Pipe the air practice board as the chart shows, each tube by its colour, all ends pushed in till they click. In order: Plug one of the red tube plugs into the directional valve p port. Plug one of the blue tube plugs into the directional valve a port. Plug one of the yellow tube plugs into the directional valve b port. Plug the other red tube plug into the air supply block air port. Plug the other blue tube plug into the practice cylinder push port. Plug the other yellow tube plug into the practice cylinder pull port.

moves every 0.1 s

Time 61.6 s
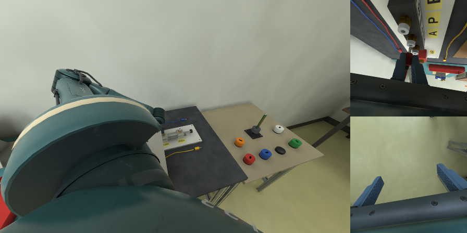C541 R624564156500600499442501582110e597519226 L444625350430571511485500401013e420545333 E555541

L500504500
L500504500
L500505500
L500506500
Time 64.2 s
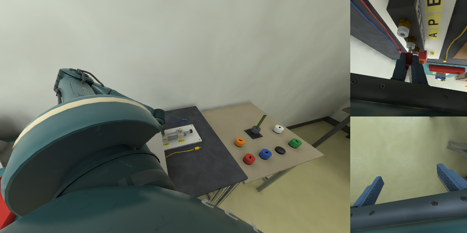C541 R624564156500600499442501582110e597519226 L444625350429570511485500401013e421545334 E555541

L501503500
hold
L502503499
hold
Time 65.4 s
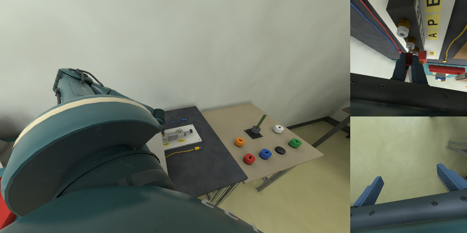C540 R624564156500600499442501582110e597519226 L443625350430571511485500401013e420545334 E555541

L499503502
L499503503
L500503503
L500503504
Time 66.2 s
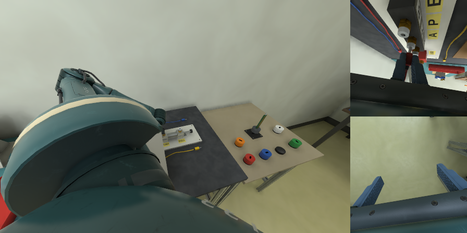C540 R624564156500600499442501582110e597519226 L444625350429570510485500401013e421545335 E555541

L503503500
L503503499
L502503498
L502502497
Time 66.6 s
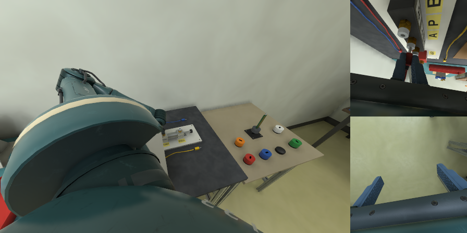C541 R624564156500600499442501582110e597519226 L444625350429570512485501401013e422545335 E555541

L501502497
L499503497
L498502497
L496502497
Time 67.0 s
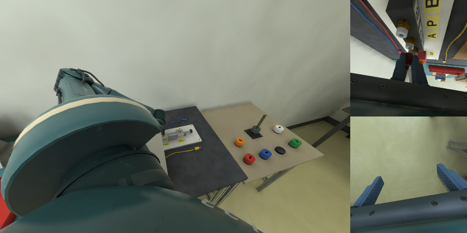C541 R624564156500600499442501582110e597519226 L444625349430570512484501401013e421545334 E555541

L495503498
L495503500
L495503502
hold
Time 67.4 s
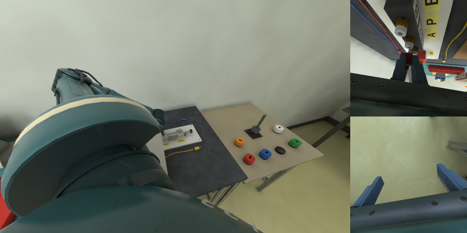C540 R624565156500600499442501582110e597519226 L443625349430571511485500401013e420545334 E555541

L496502503
L497503504
L498503504
L500503504
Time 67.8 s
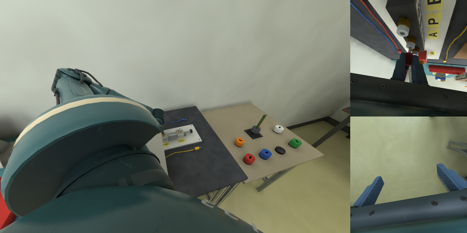C540 R624564156500600499442501582110e597519226 L443626350430571511485500401013e420545334 E555541

hold
L500502501
L500502500501499499500
hold
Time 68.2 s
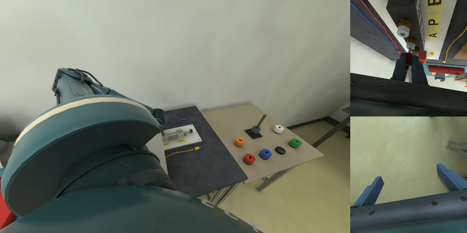C541 R624564156500600499442501582110e597519226 L443626350430571510486500401013e420545334 E555541

L499502501500499500500
L499502500500499500500
L500502500500499499500
L500503500499499498500
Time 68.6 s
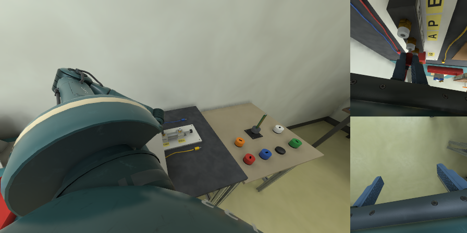C541 R624564156500600499442501582110e597519226 L443626350430571509487500401013e420545334 E555541

L500503500499500497500
L501503500499500497500
L501504500499500497500
L501504499499500497500
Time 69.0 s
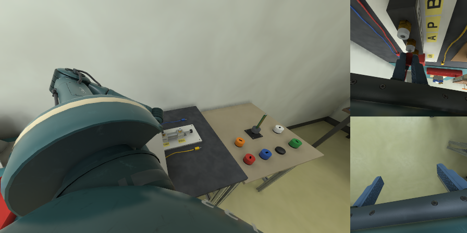C541 R624564156500600499442501582110e597519226 L443627350433573508488499401013e419545333 E555541

L502503499499500497500
L502503499499500497500
L502504500
L501504500499501497500
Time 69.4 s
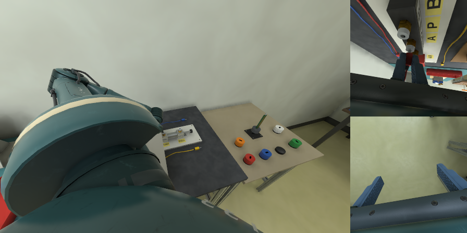C540 R624564156500600499442501582110e597519226 L443627350434575508488499401013e419544332 E555541

L501503500
hold
L500500501500500500500
hold
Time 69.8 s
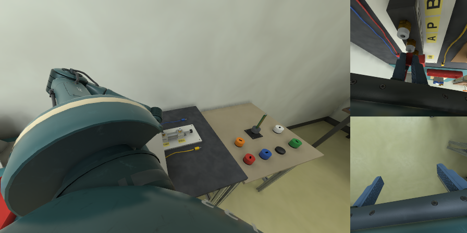C541 R624564156500600499442501582110e597519226 L443627350434575508487499401013e418544331 E555541

hold
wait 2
L500502500
L500504500500500499500
L500506500
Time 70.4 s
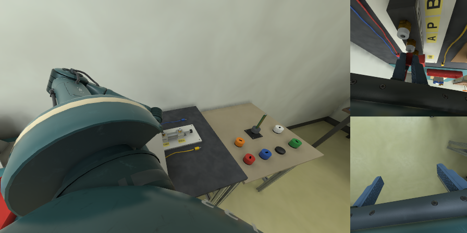C540 R624565156500600499442501582110e597519226 L442627350434575508487500401013e418544332 E555541

L500508500
L500509500
L500510500499500497500
L499511500
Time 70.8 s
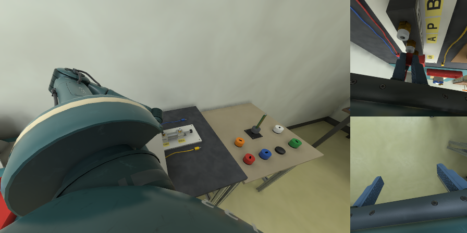C540 R624565156500600500442501582110e597519227 L442628351434574508487500401013e419544333 E555541

L499511500
hold
hold
L500507500499500499500
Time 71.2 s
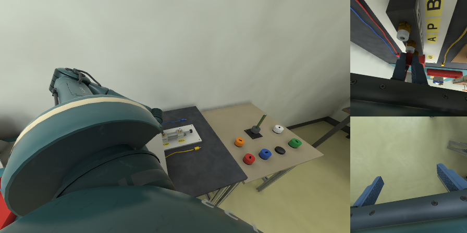C540 R624565156500600500442501582110e597519227 L442628351433574508487500401013e419544333 E555541

L500503500499500501500
L500502500
hold
hold
L500503500
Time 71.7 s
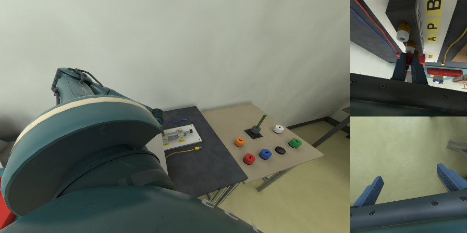C541 R624564156500600499442501582110e597519226 L443628350432573508487499401013e420545334 E555541

L500505500500500499500
L500507500
L499508500
L499509500499500498500
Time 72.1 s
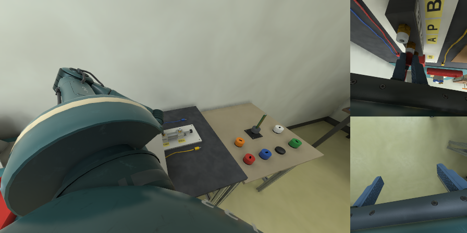C540 R624565156500600499442501582110e597519226 L443629350432573508487500401013e421545334 E555541

L499509500
hold
L499510500
hold
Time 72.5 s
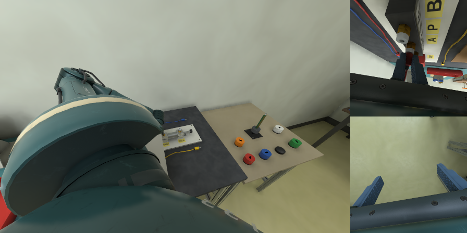C540 R624565156500600500442501582110e597519227 L443629351431572509488500401013e421545335 E555541

hold
L499506500
L499502500499500498521
hold
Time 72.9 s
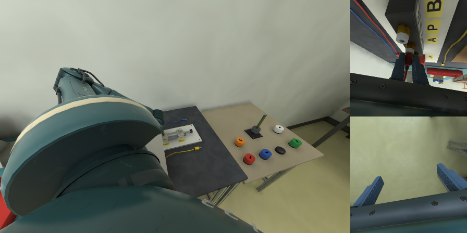C541 R624564156500600499442501582110e597519226 L443629350432572508487500401015e421545334 E555541

L499501500
hold
hold
hold
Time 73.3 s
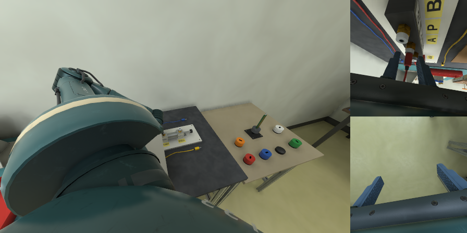C541 R624564156500600499442501582110e597518226 L443629350432573508488499401034e421545334 E555541

L501498500
L503484500
L504468501502498500500
L501457502511487499500
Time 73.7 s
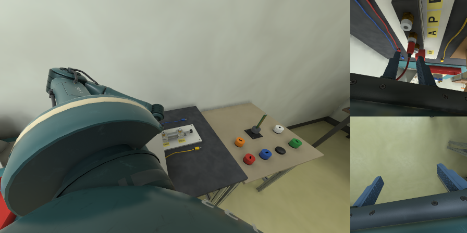C541 R624564156500600499442501582110e597518226 L444622350432573508489500401034e418544331 E555541

Re500500500 L495451503521474498500e483492482
L487453504526466499500e485483482
L480456506529462499500e488474482
L473463508530462500500e489467480
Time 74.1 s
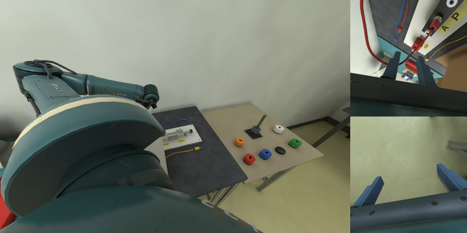C541 R624564156500600499442501582110e597518226 L437600352432573502540539417034e411537323 E555541

L468469509530462501500e492461479
L463475510530462501500e496456478
L459480510530462501500e503453479
L456486511531462502500e503463481
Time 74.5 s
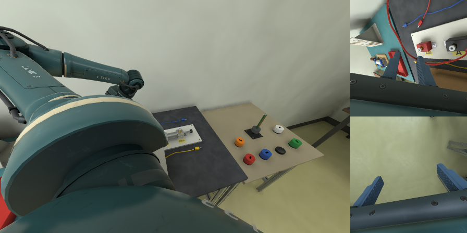C541 R624564156500600499442501582110e597518226 L420590356432573495571566476034e409518314 E555541

L455493511531463503500
L453502510530463504500
L452509510530462505500
L454517509530463505500
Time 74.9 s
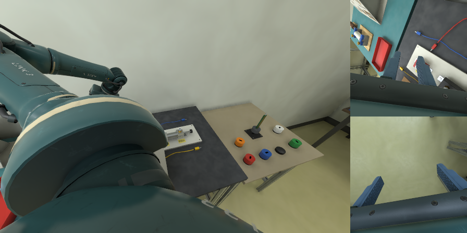C541 R624564156500600499442501582110e597519226 L400591361432572489561565546034e408515309 E555541

L457524508530463506500e495516503
L458534507531462507500e496521508
L462542506530463508500e499524514
L468550504529465508500e502528519
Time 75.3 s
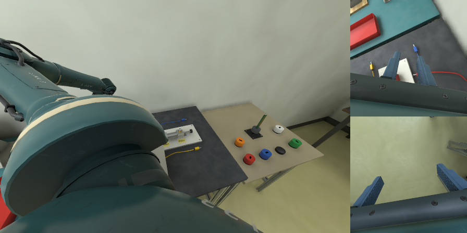C541 R624564156500600499442501582110e597518226 L382607363432571482514536592034e407523312 E555541

L474555503528467508500e505529521
L481554501525470508500e509529524
L488549500519476506500e512527524
L494539500512486504500
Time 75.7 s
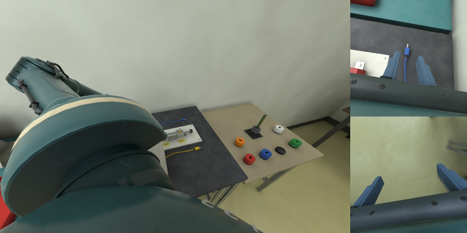C541 R624564156500600499442501582110e597518226 L374629364433571478472504596034e411535322 E555541

L497529500506494502500
L500515499
hold
L501500500500500500500
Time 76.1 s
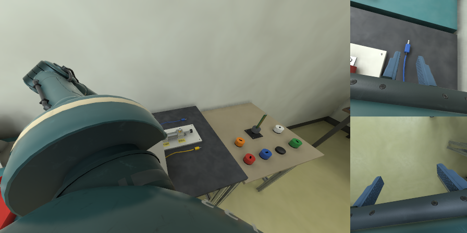C541 R624564156500600499442501582110e597518226 L374634363433571478470500595034e414538327 E555541

L500500500
hold
L498501499500500500494
L491505497
L484512495
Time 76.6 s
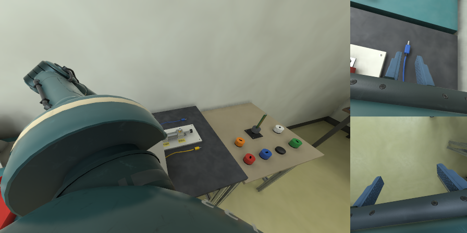C541 R624564156500600499442501582110e597518226 L373634363432570478470500595029e414539327 E555541

L479520493e511509513
L479525493500500499500e520512521
L485522495e523513522
L492517498e520514518
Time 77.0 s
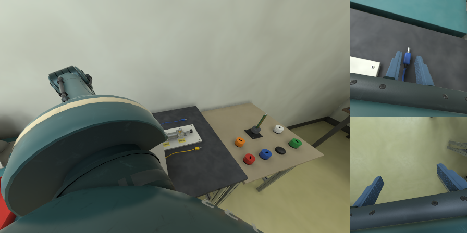C541 R624564156500600499442501582110e597518226 L364645360433571478470500595028e422544335 E555541

L496511499
L498507499
L499504500
hold
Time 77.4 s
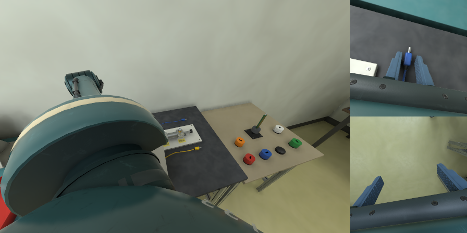C541 R624564156500600499442501582110e597518226 L363648360433571478470500595027e425547338 E555541

hold
hold
L500501500500500500473
hold
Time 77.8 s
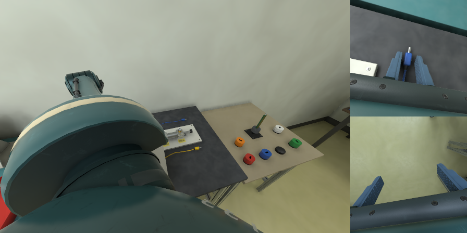C541 R624564156500600499442501582110e597518226 L363648360433571478470500595027e425547338 E555541

hold
hold
hold
hold
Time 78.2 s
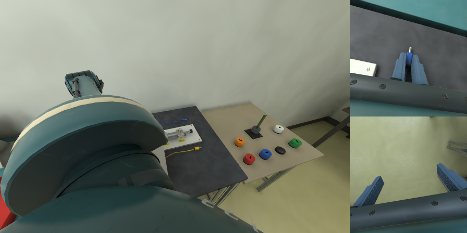C541 R624564156500600499442501582110e597518226 L363648360433571479470500595013e425547338 E555541

L502495498500501499500
Re500499500 L504484497500502497500e483478486
L508473496502507491500e473461475
L518465496504515481500
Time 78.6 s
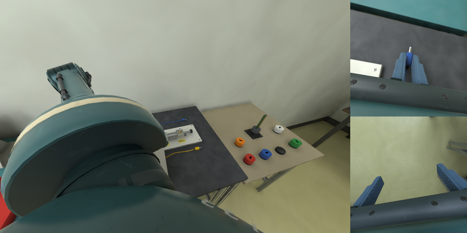C541 R624564156500600499442501582110e597518226 L365642359436575483474501597013e419538332 E555541

L530464497504521474500
L540465494503524471500
L548471492500524470500
L554476490497524470500e478489444
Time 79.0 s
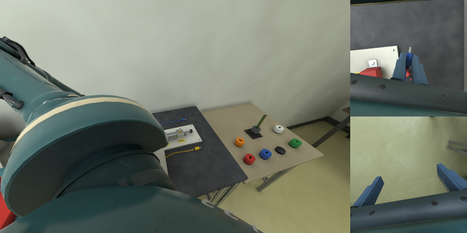C541 R624564156500600499442501582110e597518226 L380627357468595502508500600013e406518307 E555541

L558481488494524470500e480506454
L560485487491525470500e485514469
L561489488488525471500e490519486
L560492488486524472500e494523503
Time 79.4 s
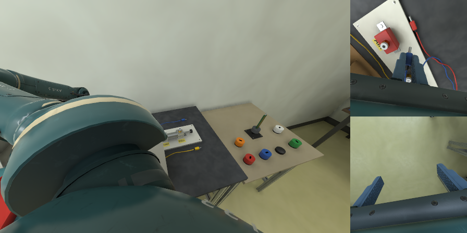C541 R624564156500600499442501582110e597518226 L405619352509599494544501590013e400522294 E555541

L554496489484524474500e498527518
L548499490482524475500e503528531
L539502492481523478500e508529539
L527505495482520483500
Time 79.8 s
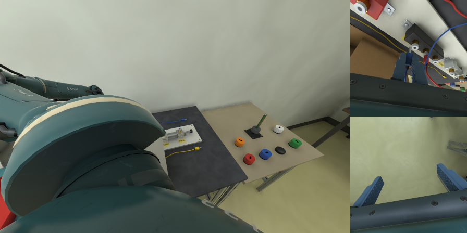C541 R624564156500600499442501582110e597518226 L424618348534588467569500572013e401532304 E555541

L517506497484516487500
L509506498488511491500
L504504499493507495500
L501502499497503498500
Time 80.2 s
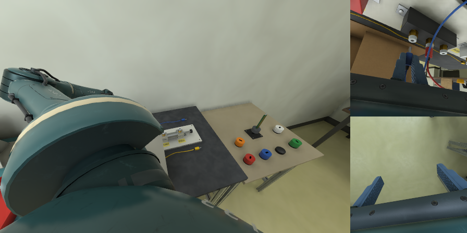C541 R624564156500600499442501582110e597518226 L430621347538572442583500555013e407539317 E555541

hold
hold
hold
hold
L501506501
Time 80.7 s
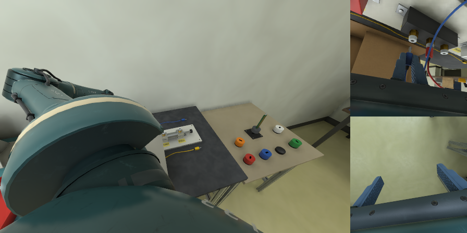C541 R624564156500600499442501582110e597518226 L431622346538571440584500554013e407540318 E555541

L501511501
L501510501
L500507500
L500505500
